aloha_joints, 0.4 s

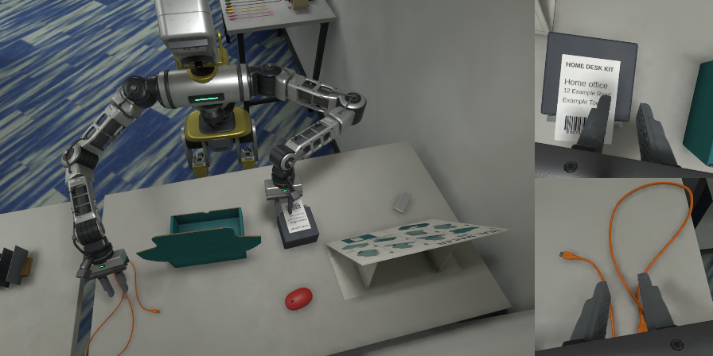R joints 55 50 -53 79 59 -57 14, 626 -331 66, 61 10 -79, 16 -99 0, 31. L joints 95 54 -94 116 75 -79 63, 467 208 135, 34 0 -94, -1 -100 0, 29. Torso joints 420. Base. Camera 863 99 979, -53 7 -84, 14 99 0
[1.656, 0.943, -1.647, 2.018, 1.301, -1.376, 1.098, 0.26, 0.966, 0.872, -0.931, 1.383, 1.022, -0.994, 0.253, 0.28, 0.420, 0.000, 0.000, 0.000]

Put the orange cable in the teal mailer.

[1.656, 0.943, -1.647, 2.018, 1.301, -1.376, 1.098, 0.26, 1.038, 0.629, -0.957, 1.025, 0.962, -0.903, 0.164, 0.23, 0.420, 0.000, 0.000, 0.000]
